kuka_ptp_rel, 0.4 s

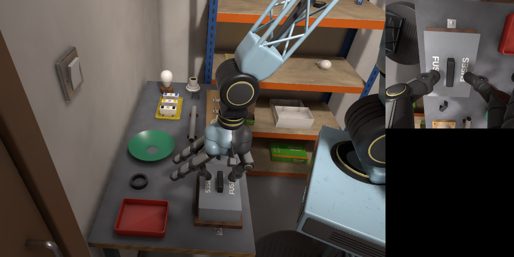R joints -16 6 12 144 -2 30 7, 385 172 118, 1 0 -100, 92 40 1, 43, tips 0 -30 176, 30 125 157, 0 36 180, -30 125 157. Torso joints 485. Camera 244 669 676, 33 -71 -62, -89 -45 3

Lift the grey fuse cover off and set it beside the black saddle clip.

PTP_REL {A1 0.04, A2 -0.28, A3 0.01, A4 -0.03, A5 0.13, A6 0.28, A7 -0.14}
GRIP(35.7)
SET_middle({middle_x 0.0, middle_y -1.9, middle_z -0.9})
